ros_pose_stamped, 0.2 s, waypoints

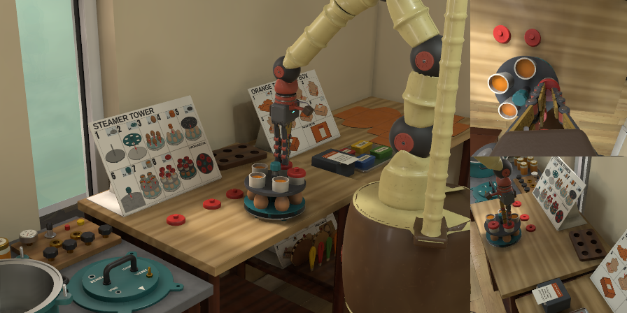R 408 -168 151, 0 0 -100, -34 -94 0, 14. Base. Camera 75 1824 928, 22 -91 -36, -97 -24 0
pose: {position: {x: 0.4081, y: -0.1684, z: 0.1505}, orientation: {x: -0.985, y: 0.174, z: -0.001, w: 0.000}}
gripper: {position: 0.0137}
base: {forward: 0.0000, left: 0.0000, turn_left: 0.000}

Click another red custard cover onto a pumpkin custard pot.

pose: {position: {x: 0.4074, y: -0.1674, z: 0.1430}, orientation: {x: -0.985, y: 0.175, z: 0.001, w: 0.002}}
gripper: {position: 0.0067}
base: {forward: 0.0000, left: -0.0001, turn_left: 0.000}
